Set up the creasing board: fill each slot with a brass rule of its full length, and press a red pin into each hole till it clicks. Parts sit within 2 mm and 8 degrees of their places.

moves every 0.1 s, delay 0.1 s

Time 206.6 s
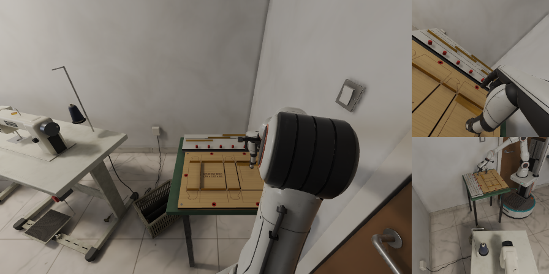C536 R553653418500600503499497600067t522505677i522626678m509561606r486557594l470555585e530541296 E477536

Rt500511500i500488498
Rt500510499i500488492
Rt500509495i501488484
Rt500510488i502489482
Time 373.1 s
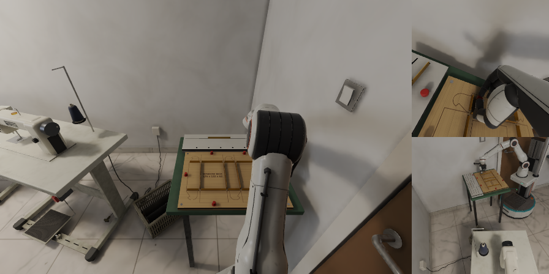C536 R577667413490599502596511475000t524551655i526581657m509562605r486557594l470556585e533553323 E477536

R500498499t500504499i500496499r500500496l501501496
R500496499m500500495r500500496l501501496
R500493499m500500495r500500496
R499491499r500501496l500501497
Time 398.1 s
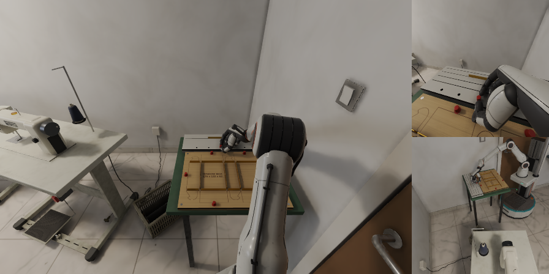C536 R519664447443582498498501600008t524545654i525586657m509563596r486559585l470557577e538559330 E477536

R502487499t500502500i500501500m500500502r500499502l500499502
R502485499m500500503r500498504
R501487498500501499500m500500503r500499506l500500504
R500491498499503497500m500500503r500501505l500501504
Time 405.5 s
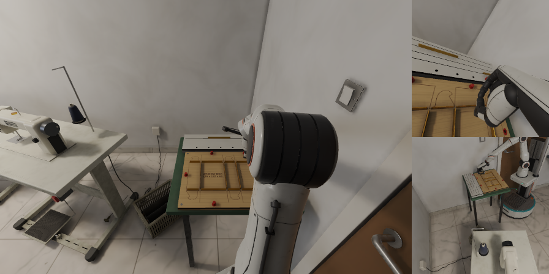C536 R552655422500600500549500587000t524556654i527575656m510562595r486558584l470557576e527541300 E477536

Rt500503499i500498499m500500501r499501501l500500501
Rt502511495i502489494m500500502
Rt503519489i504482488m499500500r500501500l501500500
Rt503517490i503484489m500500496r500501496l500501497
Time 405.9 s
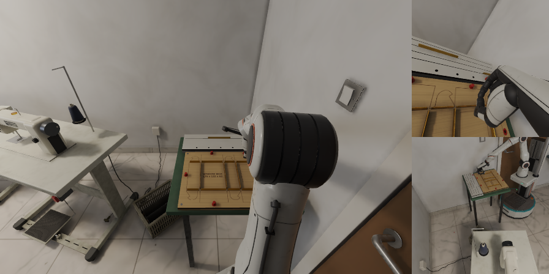C536 R552655422500600500549500587000t524558653i527574656m510562595r486559585l469557577e527541300 E477536

Rt502511494i502489493
Rt502506496i502494496m500501496r500501496l500501497
Rt501501499i500499499m500501496r500501496l500501497
Rt500496501i497504501m500501496l500501497
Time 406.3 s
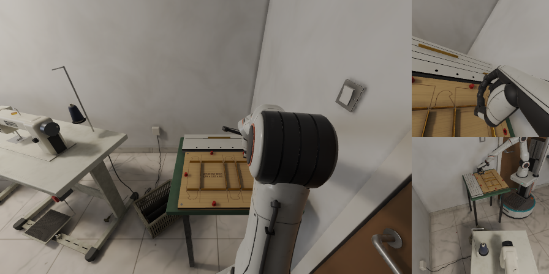C536 R552655422500600500549500587000t525558652i530573655m509563590r486560580l469559573e527541300 E477536

Rt499496501m500501499r500502499l500501499
Rm500500504r500500503l501499503
Rt501506497i501494497m500499507r500499506l501498505
Rt502516492i501485491
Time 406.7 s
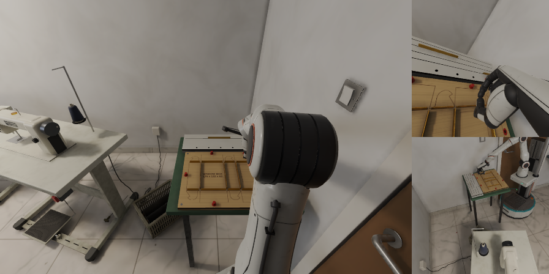C536 R552655422500600500549500587000t524555653i528577656m509564589r486561579l468559572e527541300 E477536

Rt500499502i499501502m499499514r500497512l501497511
Rt499497503
hold
Rt500497500i498502500m500500502
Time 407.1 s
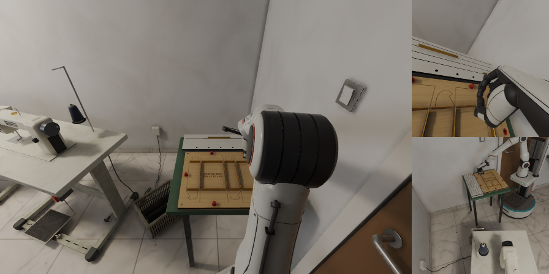C536 R552655422500600500549500587000t524556654i529575657m509562604r486557592l469555583e527541300 E477536

R500499500t501500499i500500498l501500500
R502500502500502500500t501498499i500503499
R505500506500506500500t500494500i498509500
R510501511500510500500t500491501i498512501
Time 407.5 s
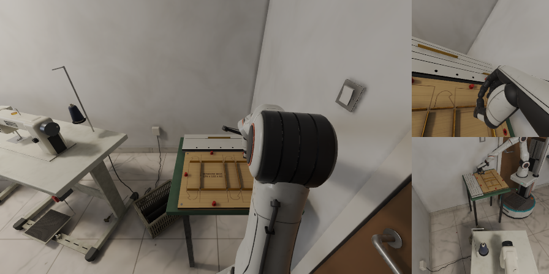C536 R553655423500600500551500586000t525554653i527578656m509562606r486557593l470555585e527542302 E477536

R513500516500513500500i498509501
R516501519500516500500
R517500521501518499500
R517499521500518499500
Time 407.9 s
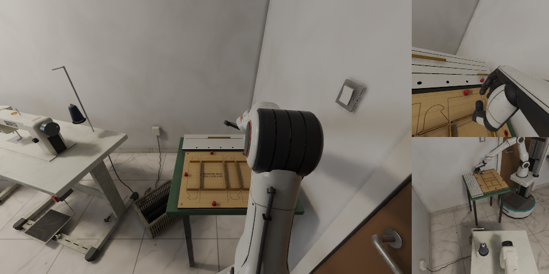C536 R558656430499600500568501573008t524546654i525589657m509562606r486557593l470555585e528546311 E477536

R517498521500517499500t500501500
R517499521500517499500
R516499521500517499500
R515499519500516499500
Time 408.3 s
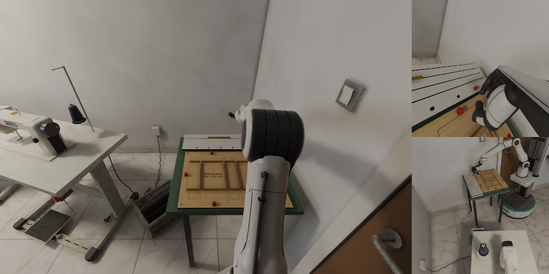C536 R565656438499600499583501555008t524546654i525589657m509562606r486557593l470555585e529551321 E477536

R513500516501514499500
R509503511501509499500
R505506506500505499500
R502510502
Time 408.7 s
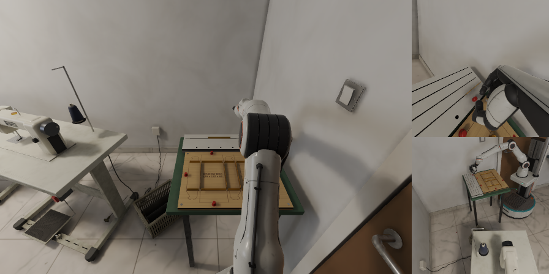C536 R571657446499600500593501537007t524547654i525589657m509562606r486557593l470555585e530560332 E477536

R500512500
R499510499
R499508499
R500506499
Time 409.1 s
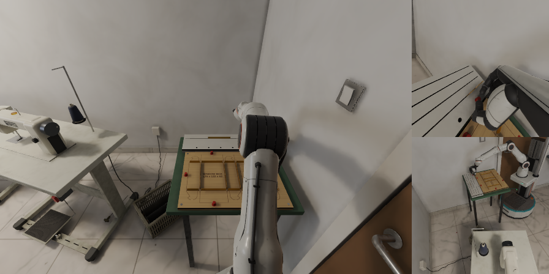C536 R571662446500600499593500536007t524547654i525589657m509562606r486557593l470555585e530562333 E477536

R500504499
hold
hold
hold
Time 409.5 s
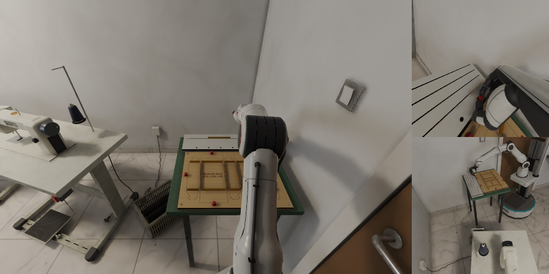C536 R571664446500600499593500536007t524547654i525589657m509562606r486557593l470555585e530562334 E477536

hold
hold
hold
R499498499
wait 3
Rt500503500i500499500
Rt500504500i500498500
hold
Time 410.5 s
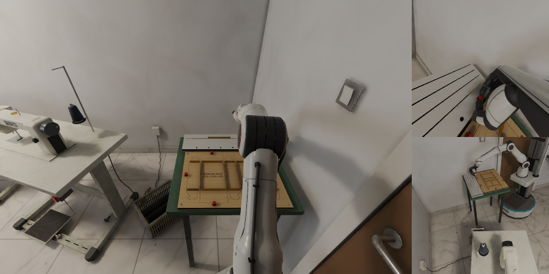C536 R571664447500600499593500536007t524547654i525589657m509562606r486557593l470555585e530562334 E477536

Rt500503500i500498500
Ri500497500
Rt500502500
Rt500502500i500497500
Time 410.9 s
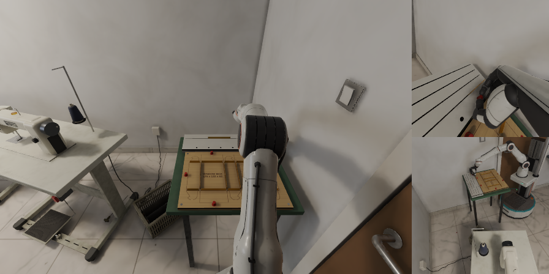C536 R571664447500600499593500536001t524551654i525586657m509562605r486557593l470555585e530562334 E477536

Rt500503500i500497500
Rt500498500i500501499
Rt500501499i500498498m500500499r500500499l500500499
Rt501504498i501495497m500500496r500500496l500500497
Rt501506497i501493497m500500495l501500496
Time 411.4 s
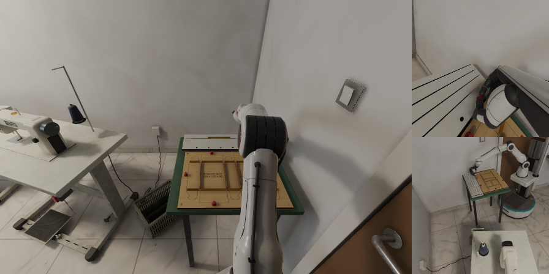C536 R571664447500600499593500536001t524551655i525585657m509562605r486557593l470555584e530562334 E477536

Rm500500495r500500496l501501496
Rt501505497i501494497m500500495r500500496l501501496
R500498499m500500496r500500496l501501496
R500495499t500505498i501494498m500500496r500501496
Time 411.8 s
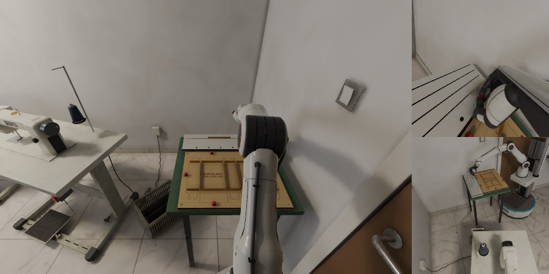C536 R571664446500600499593500536000t525553653i526583656m509562598r486557587l470556579e530562334 E477536

R500490499m500500496r500501496l500501497
R500483499m500500496r499501496l500501497
R500481497i501493497m500500496r499501496l500501497
R501484491
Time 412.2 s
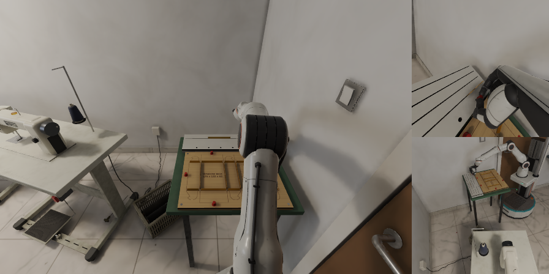C536 R571660447500600500593500536000t525553653i526583656m509562593r486558583l470557575e530561333 E477536

R503490482500499500500m500501497r500502498l500501498
R507495469500497500500
R510498457500496500500m500502499r500502499l500501499
R512499449500495500500
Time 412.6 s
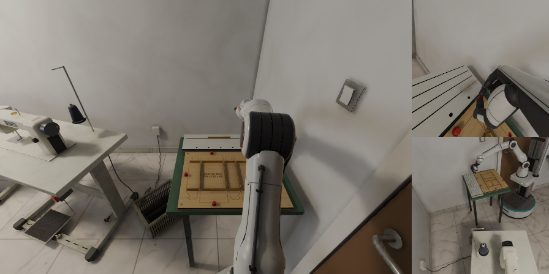C536 R577652434500600500593500538000t525553654i526583656m509563589r486560580l469559572e533548319 E477536

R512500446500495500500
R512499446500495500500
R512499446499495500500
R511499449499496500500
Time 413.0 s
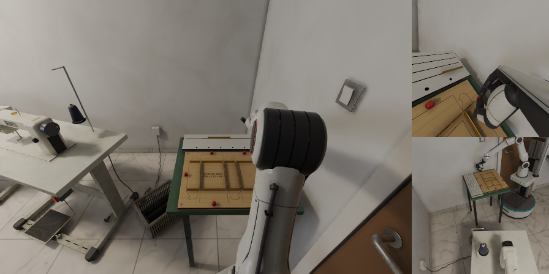C536 R578656417500600501589499545000t525553654i526583656m509564589r486560580l469559572e530544306 E477536

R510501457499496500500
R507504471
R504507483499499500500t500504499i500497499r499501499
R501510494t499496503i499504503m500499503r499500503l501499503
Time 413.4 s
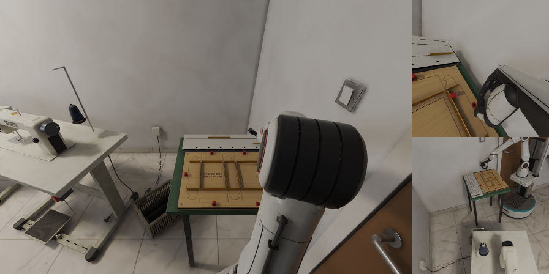C536 R583657398500600501586499551000t525557652i527577654m509564589r486560580l469559572e529539291 E477536

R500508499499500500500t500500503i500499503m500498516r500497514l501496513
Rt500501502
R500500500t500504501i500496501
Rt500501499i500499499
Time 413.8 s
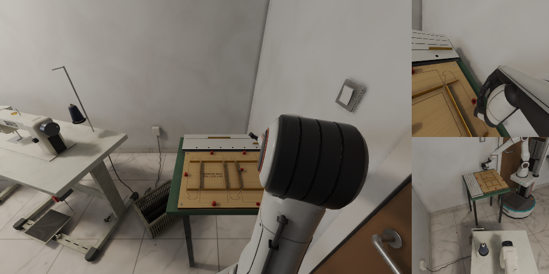C536 R583659397500600500586500551000t525557655i527577657m509561604r486557592l470555584e529540292 E477536

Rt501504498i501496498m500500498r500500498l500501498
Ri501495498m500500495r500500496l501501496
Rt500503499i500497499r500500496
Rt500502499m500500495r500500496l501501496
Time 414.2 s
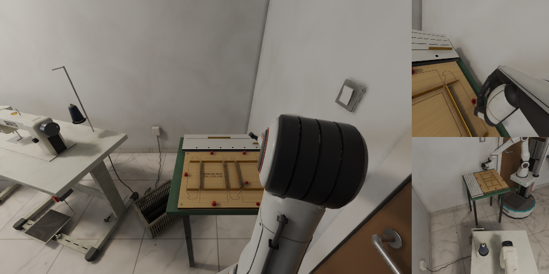C536 R583660397500600500586500551000t525559654i527576656m509562602r486557591l470556583e529540292 E477536

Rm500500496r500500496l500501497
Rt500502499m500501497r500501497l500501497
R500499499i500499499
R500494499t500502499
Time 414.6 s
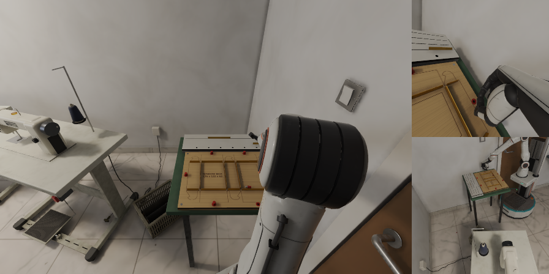C536 R583659397500600500586500551000t524558654i526576657m509562597r486558586l470557578e529540292 E477536

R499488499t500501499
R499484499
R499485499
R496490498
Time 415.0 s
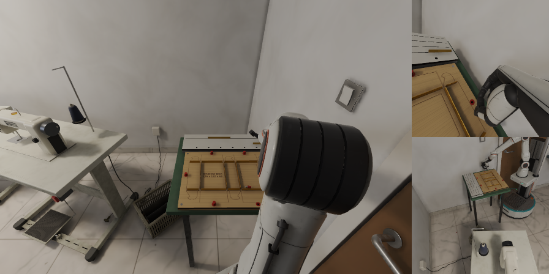C536 R583655397500600500586500551000t524558654i526576656m509563596r486558586l470557578e528539289 E477536

R491497495501501499500
R481500489501503497500
R471500483502504496500
R464500480502504495500
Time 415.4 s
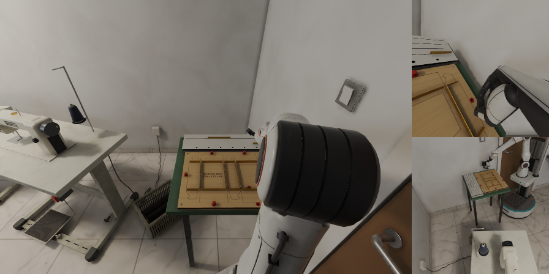C536 R577653393503600501588496548000t524558654i526576656m509563596r486558586l470557578e525538283 E477536

R460501478502505495500
R459501477502506495500
R461501478501505496500
R462501479501505496500
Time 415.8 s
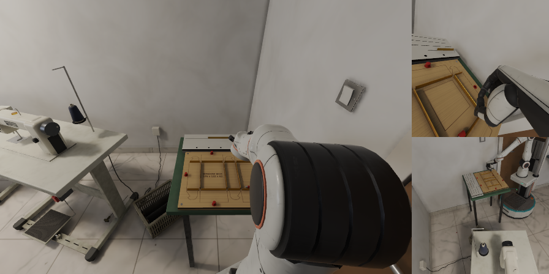C536 R563653385511599505590487542000t524558654i526576656m509563596r486558586l470557578e523537276 E477536

R467501481501504497500
R476502486500503498500
R485501491
R493501496499501501500
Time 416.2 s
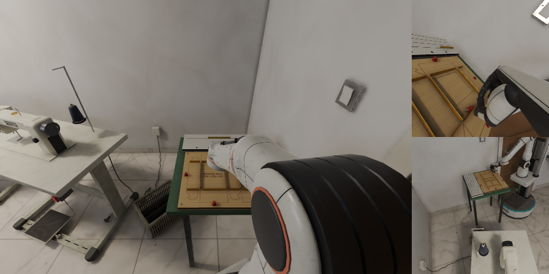C536 R549653377519598508591480535000t524558654i526576656m509563596r486558586l470557578e523537272 E477536

hold
hold
hold
hold
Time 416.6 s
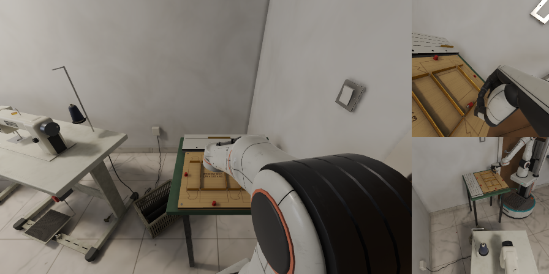C536 R547653376518598507592481535000t524558654i526576656m509563596r486558586l470557578e523537272 E477536

hold
R500501501
Rt500502499
hold
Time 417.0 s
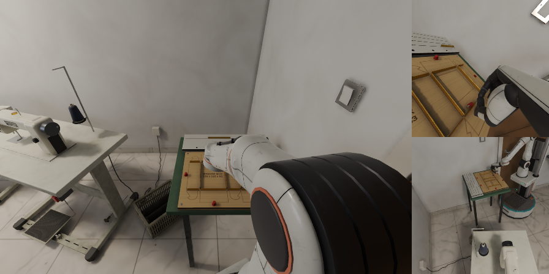C536 R547653376518598507592481535000t524558654i526576656m509563596r486558586l470557578e523537272 E477536

hold
Rt504503500i500502502m500499501
Rt527514501i497522512m499497518r499500504l501499501
Rt552533493i495575512m497528567r499502542l501497519
Rt558552476i509611487m494601576r493550581l493516556
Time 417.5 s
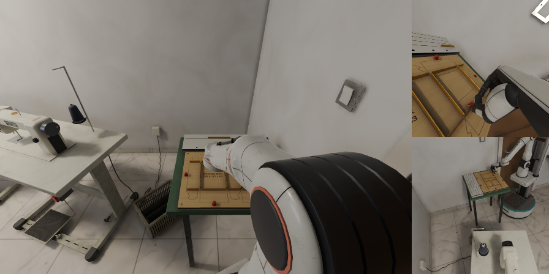C536 R547653376518598507592481535000t553572656i523607671m508561625r486555598l470555583e523537272 E477536

Rt536561460i513595470m496649528r486627560l478572565
Rt501559457i511543476m500615485r491637511l468611526
Rt494535470i506510490r497587475l480596486
Rt492515486i502502497m502514488r502526482l495540481
